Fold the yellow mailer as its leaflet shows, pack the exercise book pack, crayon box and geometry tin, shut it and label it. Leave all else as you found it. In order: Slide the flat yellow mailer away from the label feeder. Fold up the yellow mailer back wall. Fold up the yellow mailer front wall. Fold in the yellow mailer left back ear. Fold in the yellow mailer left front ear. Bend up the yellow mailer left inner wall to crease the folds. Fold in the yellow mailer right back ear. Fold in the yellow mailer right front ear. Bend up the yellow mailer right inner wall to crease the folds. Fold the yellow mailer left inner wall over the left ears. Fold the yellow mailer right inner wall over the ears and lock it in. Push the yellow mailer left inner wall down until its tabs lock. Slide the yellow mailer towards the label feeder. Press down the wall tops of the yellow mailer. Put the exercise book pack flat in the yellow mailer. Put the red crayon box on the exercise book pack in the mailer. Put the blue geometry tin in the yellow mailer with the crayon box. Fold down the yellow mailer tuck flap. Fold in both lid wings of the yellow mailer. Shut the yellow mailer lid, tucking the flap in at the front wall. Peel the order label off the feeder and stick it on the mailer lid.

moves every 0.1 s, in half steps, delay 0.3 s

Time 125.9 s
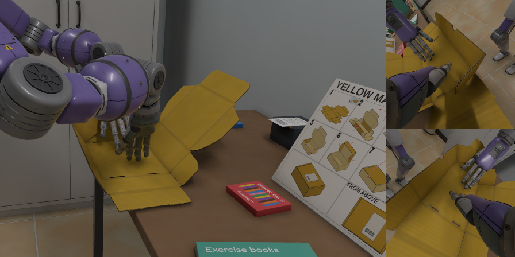C518 R480592467525592471471536588027t555604574i527644597m505648608r483645598e444538396 L451595530497592540458463583034t556396574i525355595m502339592r483358601e382536568

R494416467497518511500m497514489 Li504502500m504511513r499496494
R502414438497522513500m497514489 Li504504503m504511514r499497496
R507424427500522513500m498510491 Li504503501m503512514r500501500
R514436417500522513500m499507493 Li503502500m503512515
R516448418499518512500 Li502503501m503513515r500497496
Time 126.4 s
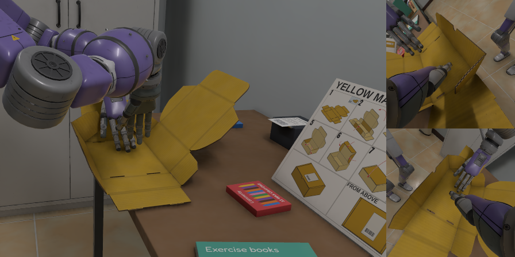C518 R478576465519592465477539589025t555604575i527644597m505644611r483645598e448534397 L451595530497592539458464583033t556396574i526355595m504341594r482357600e381536569

R511470447499510507500 Li501502501m503514516r500495494
Li500501501m503515517r500495493
R502500499 Li499500501m504516517r500496495
Li499500502m504517518r500501500
Li499500502m504518519
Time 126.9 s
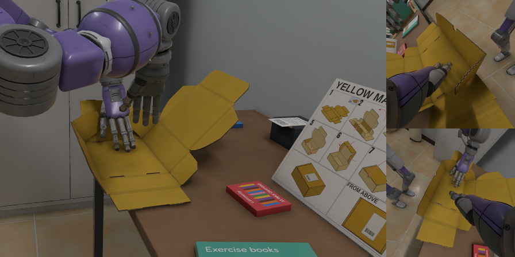C518 R480563447506593464486537592029t555604574i527644597m504653602r483645598e446525383 L451595530497592539458464583032t556396574i529358595m504341595r483358601e381536569

Li499500501m504518519r500497496
R503502501 Li498501501m504519520
R504502503 Li498501502m504520520
Lm504521521
Lm505522521r499497496
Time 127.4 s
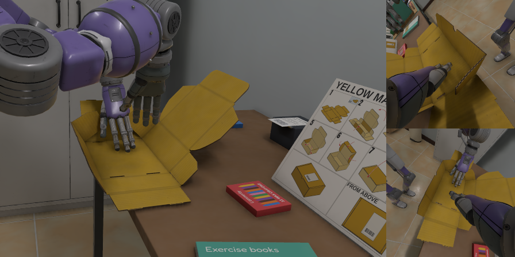C518 R481563447506593463486537592029t555604574i527644597m504653602r483645598e446525383 L451594530498592538458464583031t556396574i528358597m504342596r483359603e381536569

Li499500501m505523522
Li499499500m505524522
Li499498499m504525522
R516502478 Li499500500m504525522
R544504441501500502500 Li500500499m504526522
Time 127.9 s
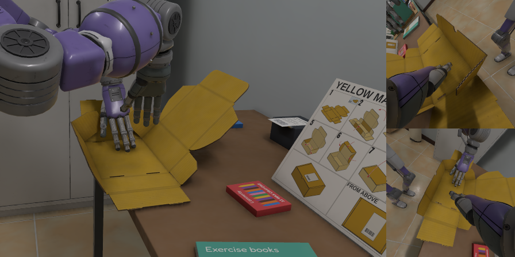C518 R481563447506593463486537592029t555604574i527644597m504653602r483645598e447525384 L451594530498593538458465584031t556396574i526358598m504344599r483358601e381536569

R574510420503500501500 Li501502502
R593516423504500500500 Li501499499m504525521
R605524446504498500500
R613530471504498500500 Li501497496
R609542494504498500500 Li501497496
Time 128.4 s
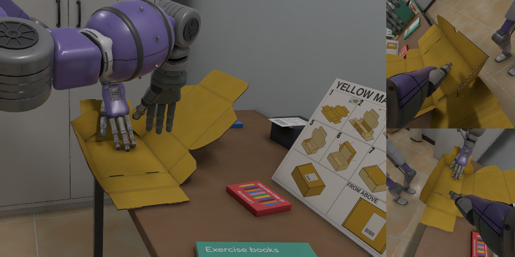C518 R489564437505593464486536592029t555604574i527644597m504653602r483645598e445523380 L451594530499593537458465584029t556396574i526359601m504346602r482358601e381536569

R594550513504498500500
R580556524
R557558536504498498500 Li500497496
R536558544504498498500 Li500498497
R525558545504498498500
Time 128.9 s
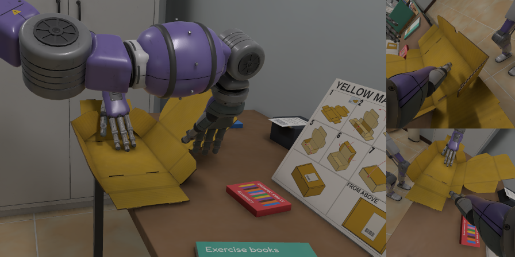C518 R515573430504595469484531594029t555604574i527644597m504653602r483645598e454521394 L451594530499593537458466584029t556396574i527358599m505347602r482358601e380536569

R503562559506498499500
R477568570507498501500 Li500497496m504523519
R462548549
R459510512
R456486484499502498500e469534404
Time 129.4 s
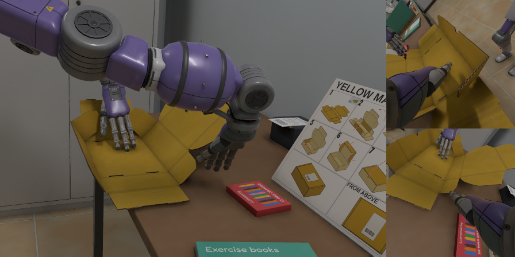C518 R523590443504597474483526595029t555604574i527644597m504653602r483645598e460519418 L451594530499593537458466584029t556396574i527359600m505347603r482358601e380536569

R452480480496504497500i500501499 Lm503523519
R441468485490510498500
R433456492484514499500i501501499 Lm503522518
R429452502480518501500i501499500
R427456515478522500500i501500500
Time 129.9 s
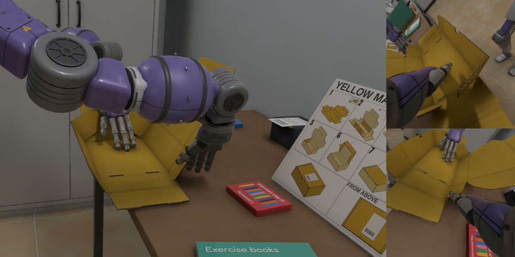C518 R511590444505596473485528595030t555604574i526645596m504653602r483645598e453529403 L451594530499593537458466584029t556396574i526358599m505347603r482358601e380536569

R434458534476520501500i502501499
R440458546478514500500i502500500
R444470553485508501500i502498501
R447490554i501498501 Lm503522517
R462510558i501501497
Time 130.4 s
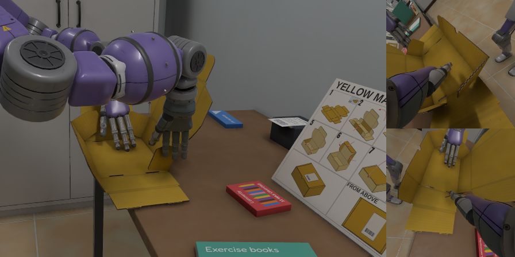C518 R493578446500589454502546589029t555604574i526644597m504653602r483645598e448529391 L451594530499593537458466584029t556396574i526358599m504347603r482358601e380536569

R475522562i500502498 Lm503521517
R489528557i499501499m502502498 Lm503522518
R498522544m501502497
R495488516500500500500i499500500
R490446489m500501500r499501499
